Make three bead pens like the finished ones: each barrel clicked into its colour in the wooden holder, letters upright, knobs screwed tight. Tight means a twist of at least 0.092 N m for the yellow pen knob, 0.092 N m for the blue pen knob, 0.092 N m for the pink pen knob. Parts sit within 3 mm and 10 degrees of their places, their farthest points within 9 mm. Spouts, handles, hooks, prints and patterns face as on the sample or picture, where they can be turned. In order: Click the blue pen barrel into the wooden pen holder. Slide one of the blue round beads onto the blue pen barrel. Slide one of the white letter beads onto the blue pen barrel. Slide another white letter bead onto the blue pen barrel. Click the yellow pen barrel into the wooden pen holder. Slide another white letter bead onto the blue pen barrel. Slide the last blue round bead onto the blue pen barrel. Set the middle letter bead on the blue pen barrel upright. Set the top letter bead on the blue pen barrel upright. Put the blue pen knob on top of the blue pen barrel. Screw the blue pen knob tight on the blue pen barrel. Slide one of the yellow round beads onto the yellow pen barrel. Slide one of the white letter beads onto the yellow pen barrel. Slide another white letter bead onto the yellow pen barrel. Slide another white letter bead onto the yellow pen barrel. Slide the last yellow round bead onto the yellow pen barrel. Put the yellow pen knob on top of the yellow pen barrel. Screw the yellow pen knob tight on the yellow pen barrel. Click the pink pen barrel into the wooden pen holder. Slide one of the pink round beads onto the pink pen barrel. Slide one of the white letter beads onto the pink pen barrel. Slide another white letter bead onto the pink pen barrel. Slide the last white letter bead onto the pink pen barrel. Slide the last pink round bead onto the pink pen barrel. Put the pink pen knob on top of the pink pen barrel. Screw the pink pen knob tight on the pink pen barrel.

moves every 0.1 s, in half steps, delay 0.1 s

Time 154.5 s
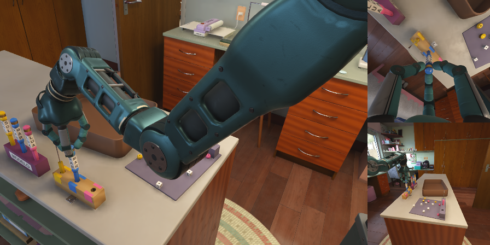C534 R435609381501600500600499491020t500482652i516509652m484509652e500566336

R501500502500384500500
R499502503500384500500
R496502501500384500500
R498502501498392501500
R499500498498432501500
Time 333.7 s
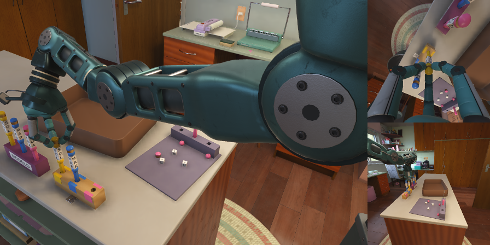C534 R423610389500600500541500591016t500485653i514508653m485508652e478555359

R500502500500510500500t500503499i498499499m502499499
R500504500500544500500t500508497i494496496m506496496
R500504500500576500500t500511495i489494493m511494493
R500504500500596500500t500508496i492495495m508495495
R502502499500606500500i492495495m509494495
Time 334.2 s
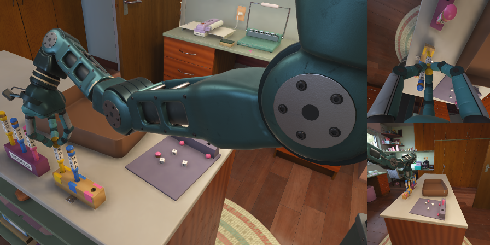C534 R423610389501600500577499564012t500486652i512507652m486508652e482567356

R502502499501608502500t500508496i491494495m511493494
R501502497501608502500t500509495i489494494
R499502498500606500500
R499502498500606500500t500509496m512493494
R499500498501580502500
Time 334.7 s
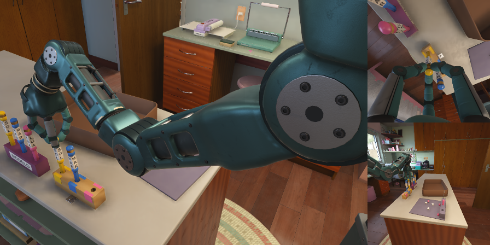C534 R423610389501600500596499473012t500487652i512507652m486508652e486580346

R497500499501540502500
Rt500508497i491495496m510494495
Rt500506497i493496496m508495495
hold
Ri493496496
hold
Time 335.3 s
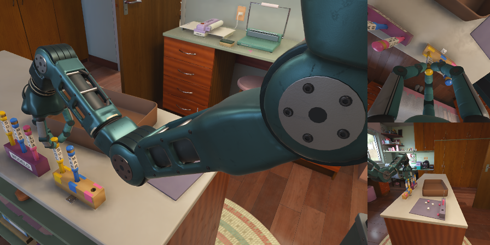C534 R423610389500600500590500457013t500486652i512507652m486508652e485581344

R502500499
hold
R502500499
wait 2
R501498497t500504498i495498497m506496497
R501496497t500501499i499499499m502499499
R500496500500492500500t500499500i501500500m499500500
R500498500500478500500t500499500m499501500
R502498499500442500500t500498500i501501500m498501500
R502502499499406498500t500498500i502501500m498501500
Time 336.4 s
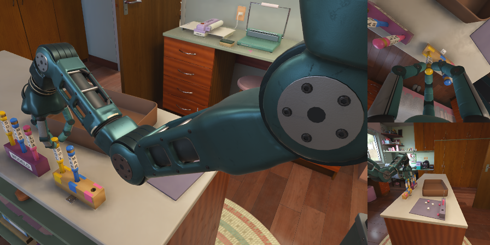C534 R423609389500600500595500468017t500484653i514508652m485509652e486580346

R500502500499390498500t500497500i503502500m498501500
R501502502500386500500i502501500
R501502502500384500500m501500500
R498502501498392501500t500499500i501501500m501500500
R497500499498432501500
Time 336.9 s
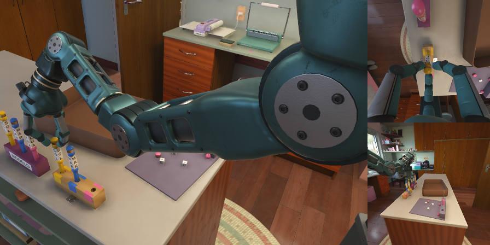C534 R423609389501600501584499554022t500480653i516509652m483510652e483570354

R500502500499474503500m499500500
Ri501501500
R500502500
hold
hold
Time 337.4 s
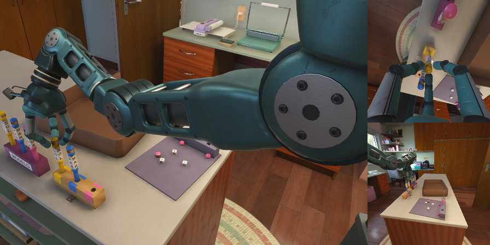C534 R423609389500600500564500577024t500480653i518510652m483510652e481564357

hold
R499504503
hold
hold
hold
R500502500501474497500t500503499i498499500m502499500
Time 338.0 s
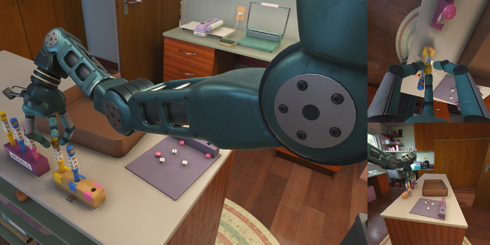C534 R423609389500600500564500577024t500480653i518510652m483510652e481563357

R500502500501450497500t500506499i496498500m504498500
R497502499500452500500t500505500
R500504500498472501500t500499500i496498500m504498500
R500504500500494500500i496498500m499500500
R500504500500516500500i496498500
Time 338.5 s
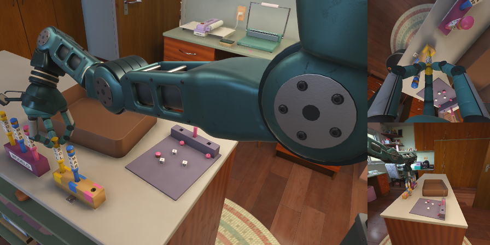C534 R423609389500600500539500592016t500483652i514508652m486508653e477553360

R500504500500550500500t500501500i499499499m502499499
R500502500500578500500t500505498i495497497m507496497
R502504499500596500500t500509497i491495495m512493495
R499502498501602502500t500509496i489494494m513493494
R499502498501606502500t500509496
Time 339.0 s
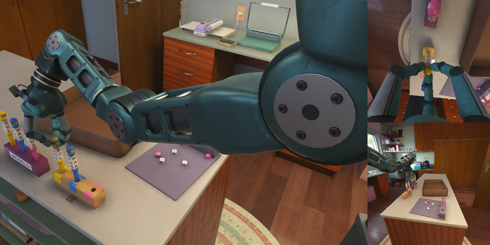C534 R423610389501600500589499546012t500484652i511506651m487507652e484571353

R499502498500608500500
R499500498500608500500
R499500498501606502500
R497500499501576502500
R498500501500534500500
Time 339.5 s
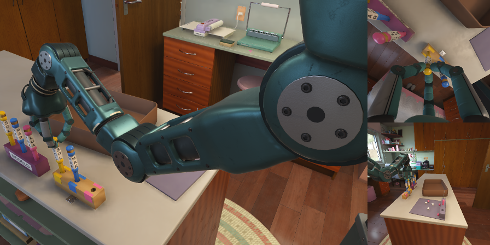C534 R423610389500600500593500464012t500484652i511506651m488507652e486580345

R500500500500508500500
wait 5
R502500499
hold
hold
R502498499t500508496i492494495m510494494
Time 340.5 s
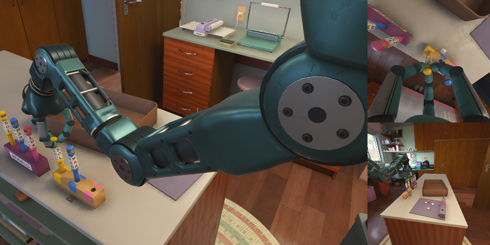C534 R423610389500600500590500457012t500484652i511506651m488507652e485581344

R502496499t500504499i496497498m504497498
R500496500500492500500t500499500i501500500m499500500
R500496500500478500500
R499498498500442500500t500498500i501501500m499501500
R501500497499406498500t500498499i502501499m499501499
R502502499500390500500t500498499m498501499
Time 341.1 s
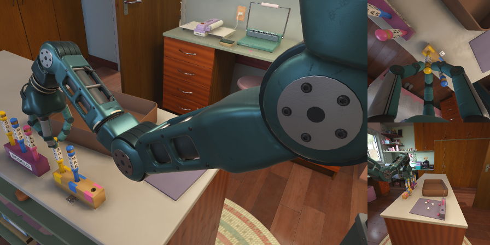C534 R423609389500600500599500484017t500481652i513507652m486508653e486580346

R501502502500386500500
R499504503500384500500
R498502501498392501500
R499502498498432501500i502501501m499501501
R500500500500474500500t500501501i502501501
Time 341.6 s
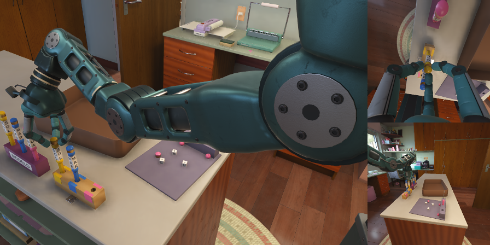C534 R423609389500600500565500576021t500480652i515508651m484509652e481564357

hold
Ri501501500
Ri502501500
Rt500499500m499500500
R498504501
R499506503
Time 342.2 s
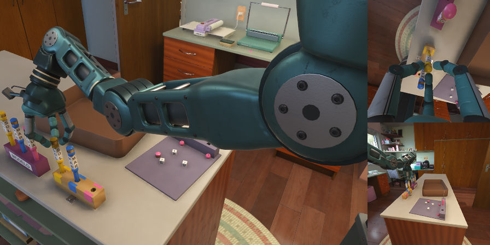C534 R423609389500600500564499577023t500480652i517510652m483510653e481563357

hold
hold
hold
R500502500500474500500t500505500i497498501m505497500
R500502500500450500500
R500502500500452500500t500505500i496498500m505497500
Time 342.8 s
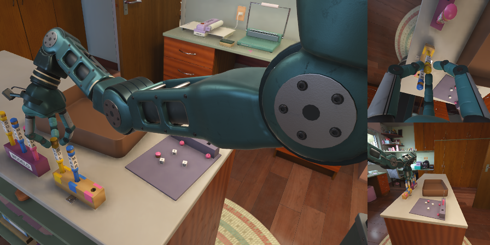C534 R423609389501600500559499581023t500480653i517510652m483510653e480561358

R500504500500472500500t500505500i495497500m505497500
R500504500500494500500t500500499i495497500m501500500
R500504500500516500500t500503498i497498498m504498497
R500506500500550500500t500507496i492495494m510494494
R500504500500578500500t500511496i489494493m513493493
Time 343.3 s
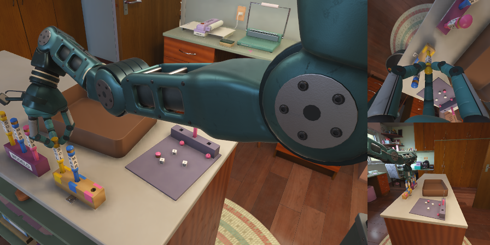C534 R423610389500600501547499588014t500484652i513507653m487507653e479559358

R500502500500596500500t500509496i491495494m511494494
R500502500501604502500t500510496i490494495m512493494
R499502498501606502500t500511495i488493494m513492493
R499502498501606502500t500512494i487492493m514492492
R499502498500608500500
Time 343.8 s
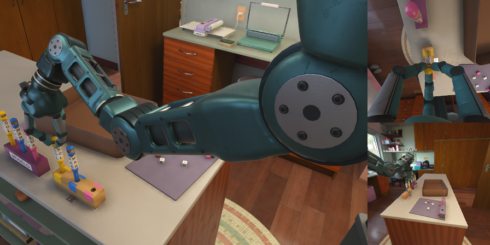C534 R423610389500600500596499528012t500485652i512507652m488507652e485575351

R499502498500608500500
R497502499501578502500
R498502501501534502500
hold
hold
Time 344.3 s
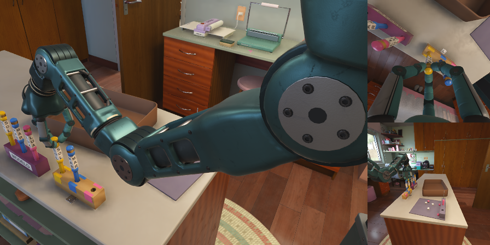C534 R423610389500600500590500456012t500485652i512507652m488507652e485581344

hold
hold
R501500497
Ri488492492m513491492
Rm513491492
Rm513491492
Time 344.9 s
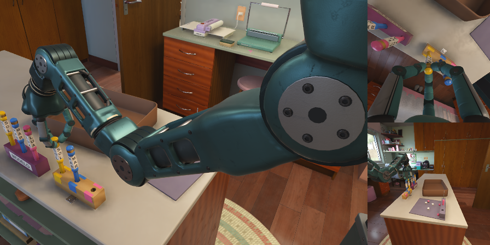C534 R423610389500600500590500457012t500485652i512507652m488507652e485581344

Ri488492493m513491492
Rt500511495i489493494m512492493
Rt500505498i495497497m505496497
R500498500t500499500i500500499m499500500
R500498500500494500500i501500500
R500498500500486500500t500498500i501501500m499501500
R502500499500454500500i501501500m499501500
R502502499499416498500t500497499i503502499m497502499
R500502500499392498500
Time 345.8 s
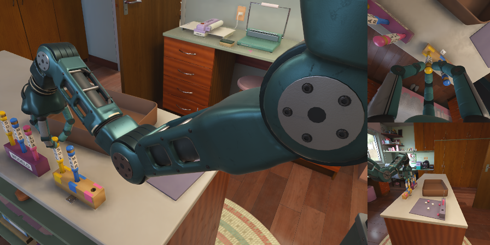C534 R423609389500600500598500479018t500482653i515508652m486508653e486579347

R501502502500386500500t500498500i502501500m498501500
R501502502500386500500m498501500
R498502501498386501500
R497500499498418501500i501500501
R500500500499464503500
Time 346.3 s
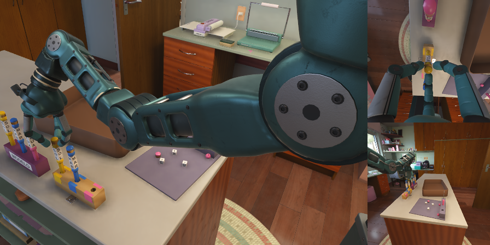C534 R423609389501600501576499566023t500479653i517510652m483510652e482567355

Rm499500501
R500502500500500500500
hold
Rt500502500i499499500m501499500
R500504500500482500500t500505500i495497500m505497500
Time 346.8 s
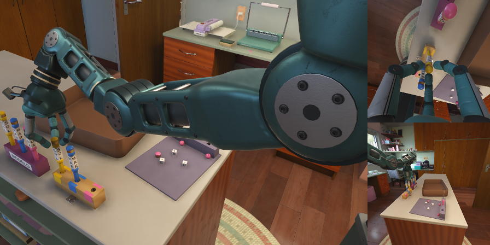C534 R423609389500600500564500577025t500479653i518510653m482510653e481563357

R501502502500456500500t500505500
R501502502500452500500t500505500i495497500m505497500
R500504500500466500500t500501500i499499500m505497500
R499506498500488500500i500500499m505497499
R499504498500508500500t500505498i494497497m504498497
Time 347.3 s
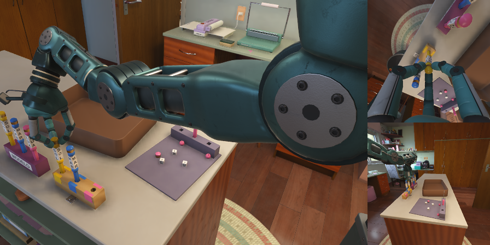C534 R423609389500600500540500592015t500484653i514508653m487507653e478555359

R498504501500540500500t500510495i489493494m508495494
R499504503500572500500t500512495i486492493m511494493
R500504500500594500500t500509496i489493495m510494495
R502502499500604500500t500510495i488493493m511494494
R501502497500608500500t500511494i487492492m512493493
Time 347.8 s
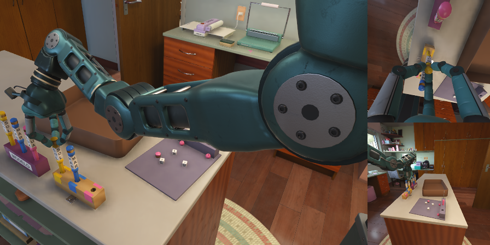C534 R423610389500600500575500566012t500485653i513507652m489507652e482567356

R499502498500608500500t500513494i485491491m513492492
R499502498500606500500
R499502498500608500500t500512494i486491492
R499502498501586502500i486491492
R500502500503542501500
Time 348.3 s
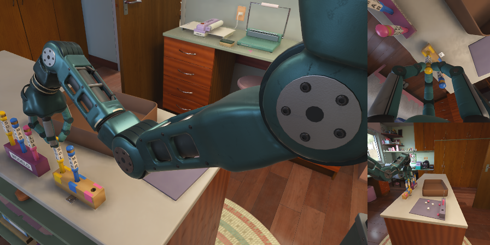C534 R423610389500600500594500466012t500485652i512507652m489506652e486581344

R500502500t500511495i488492493m511493494
Rt500509496i490493495m509495495
R500502500500500500500i490493495
Ri490493495
R500502500i490493495
Rt500505498i495496497m504497498
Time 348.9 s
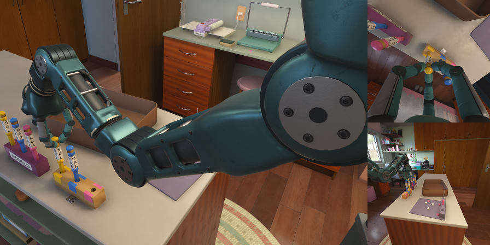C534 R423610389500600501590500457012t500485653i513507653m489507652e486581344

R500500500t500501500i499500500m501500500
R500500500499496498500t500499500i501500500m499500500
R500500500499488498500t500498500i501501500m499501500
R500500500500462500500t500498499i502501499m498501499
R500502500500424500500t500498499i502501499m498501499
R501502502498396501500t500497500i503502500m497502500
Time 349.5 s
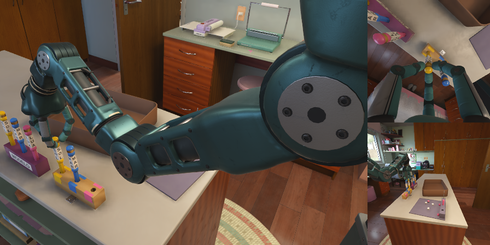C534 R423609389501600501597500475018t500482653i515509653m487508652e485580345

R501502502498386501500
R499502503500384500500t500499500i502501500m497501500
R498502501500384500500
R497500499498410501500
R499500498498454501500m499501501
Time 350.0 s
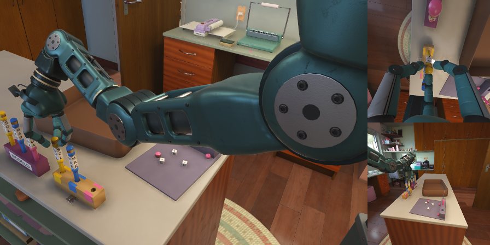C534 R423609389500600500572499569024t500480653i518510653m483510652e482568355

hold
hold
hold
R501504502500474500500t500505500i496497500m505497500
R501504502500450500500
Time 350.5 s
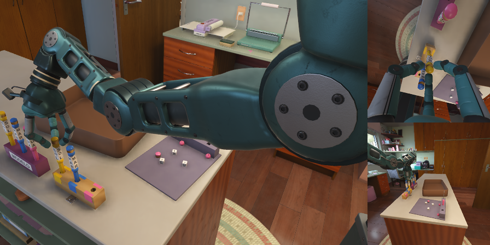C534 R423609389500600500562500578024t500480652i518510653m482510653e481563357

R498502501500454500500t500505500i495497500m505497500
R497504499500472500500t500505500i495497500m505497500
R500504500500494500500t500500499i500500499m505497500
R500504500500518500500t500503499i496498498m504498498
R500506500500552500500t500507496i490494494m509495494
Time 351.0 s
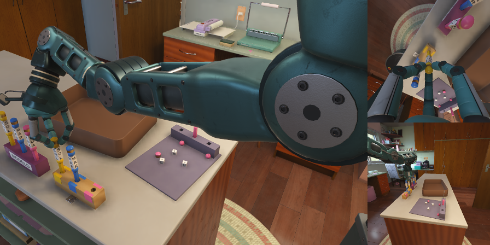C534 R423609389500600500541500591015t500484653i515508653m488507654e477554360

R500504500500580500500t500510496i488493494m510494493
R500502500500598500500t500510495i488493493m511494493
R500502500500606500500t500511495i487492493m512493493
R500502500501608502500t500512494i485491492m513492492
R499502498501608502500
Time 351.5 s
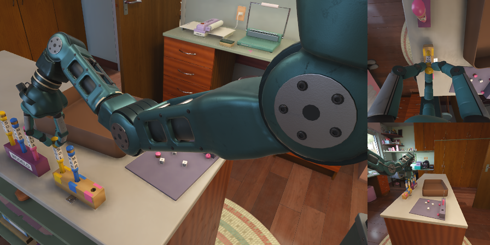C534 R423610389501600500593499536012t500485652i513508652m489506652e484572353

R499502498500608500500i486491492
R499502498500606500500i486491492
R500502500502572499500
R500502500502530499500
R500500500500506500500t500510495i488492493m512493493
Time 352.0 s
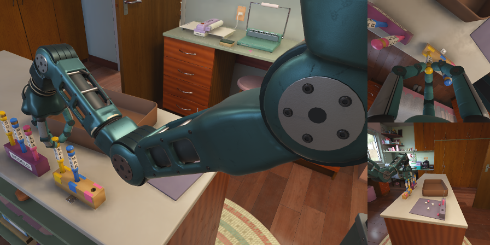C534 R423610389500600500590500457012t500485652i513507652m489506652e485581344

Rt500508497i490493495m509495495
Rt500507497i492494496m508495496
Rt500503498i496498498m503498498
R500500500t500500499i500500499m500500499
R500498500500494500500t500499500i501500500m499500500
R500500500500484500500t500499500i501501500m499501500
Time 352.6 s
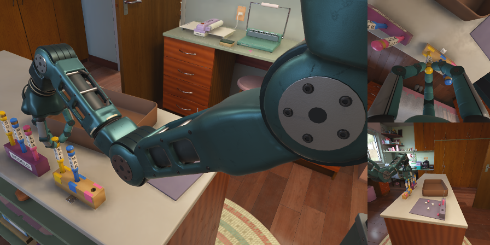C534 R423610389500600500590500457015t500484652i514508653m488507652e485581344

R502500499500450500500t500498500i502501500m498501500
R503502501500412500500t500496500i503502500m497502500
R501502502500390500500
R499502503500386500500
R498502501500386500500m498501500
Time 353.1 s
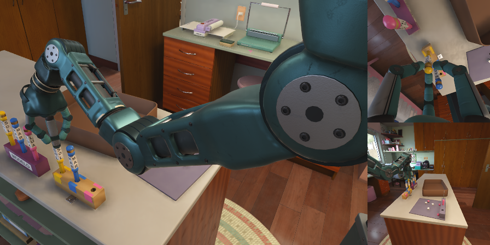C534 R423609389500600500599499511022t500480653i517510653m485509652e486577349

R500502500500388500500m498501500
R499500498498422501500
R500500500498466501500
hold
hold
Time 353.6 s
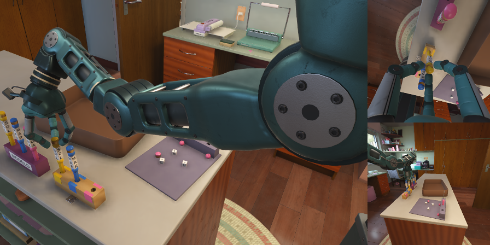C534 R423609389500600500563500577025t500479653i518510653m482510653e481563357

R498502501500476500500t500502500i498499500m502499500
R498504501500452500500t500505500i495497500m504497500
R498504501500454500500t500505500
R500506500500472500500t500505500i495497500m505497500
R500504500502494499500t500505500i499499499m505497500
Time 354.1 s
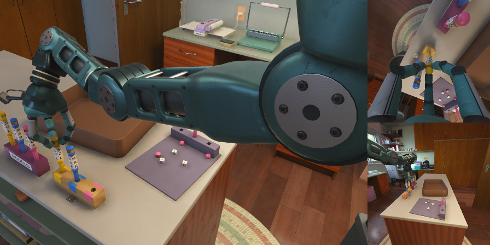C534 R423610389500600500543500590017t500483653i515508653m485508653e478555359

R500502500500516500500t500502499i496498498m503499499
R500504500500550500500t500506496i491495495m507496495
R500504500500580500500t500508495i487493493m510494493
R500502500500600500500m511494494
R500502500500606500500t500509496i487493493m511494494
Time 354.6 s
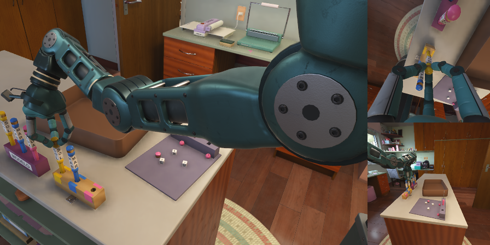C534 R423610389500600500566499575013t500485652i513507652m488507652e481564357

R501502497500608500500t500510495i486492492m513493493
R501502497501608502500t500511495i485491492
R499502498501606502500
R500500500500604500500i486491492
R497500499500572500500
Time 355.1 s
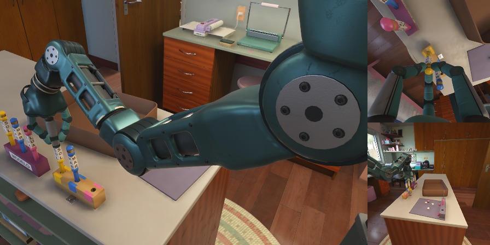C534 R423610389500600500599500488012t500486652i512507652m488507652e486579347

R497500499501532502500
R500500500t500509496i487492493m512493494
Rt500507496i490494494m509495495
hold
Ri490494495
